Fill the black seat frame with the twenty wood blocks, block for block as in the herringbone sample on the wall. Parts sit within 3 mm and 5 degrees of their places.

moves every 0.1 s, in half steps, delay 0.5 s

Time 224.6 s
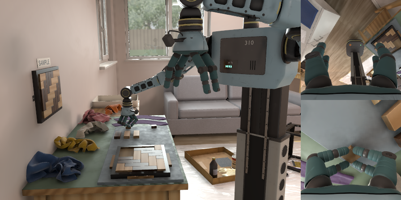C511 R464619629501600500432500427006t519489609i519511609m481512609r481489609e534535615 L525525414500600500434500575112t519566631i519434631m481434631r481566631e600487416

R518456461
R527464435
R535476410
R543488392e543516506
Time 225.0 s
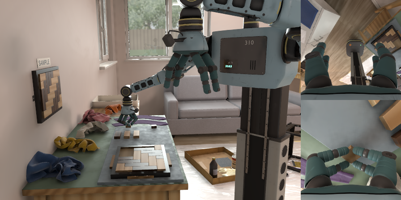C511 R464616629500600500432500427006t519489609i519511609m481512609r481489609e535533616 L525525414500600500434500575112t519566631i519434631m481434631r481566631e600487416

R546494383e540526498
R548498380e534530494
R547498378
R549500378
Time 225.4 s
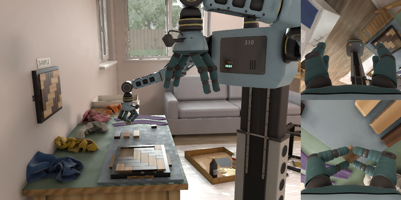C511 R467610622500600500432500427006t519489609i519511609m481512609r481489609e541532619 L525525414500600500434500575112t519566631i519434631m481434631r481566631e600487416

R549500378
R549500378
R549500378
R547500378498500501500
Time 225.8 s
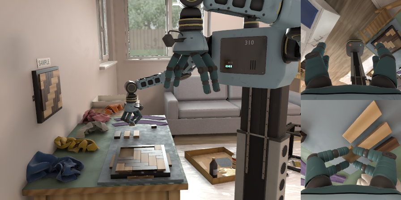C511 R473609604500600501432501427006t519489609i519511609m481512609r481489609e547536619 L525525414500600500434500575112t519566631i519434631m481434631r481566631e600487416

R547498378
R547498378
R545498379
R542498378
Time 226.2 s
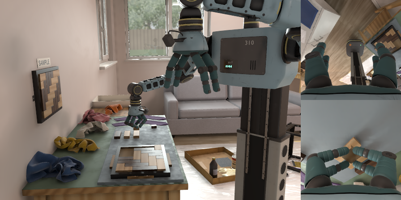C511 R481609585500600501432501427006t519489609i519511609m481512609r481489609e548538617 L525525414500600500434500575112t519566631i519434631m481434631r481566631e600487417

R542498378
R541504387t500506496i500489492m500488490r500511491
R540510400
R534514426
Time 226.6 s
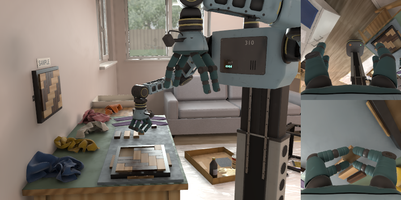C511 R488610565500600501431501427006t519489609i519511609m481512609r481489609e544542614 L525525414500600500434500575112t519566631i519434631m481434631r481566631e600487417

R526512450
R516508473
R508504488
hold
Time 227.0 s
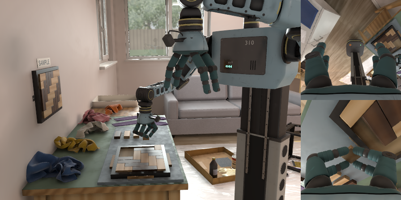C511 R494610546500600501431501427006t519489609i519511609m481512609r481489609e538548607 L525525414500600500434500575112t519566631i519434631m481434631r481566631e600487417

hold
hold
hold
hold
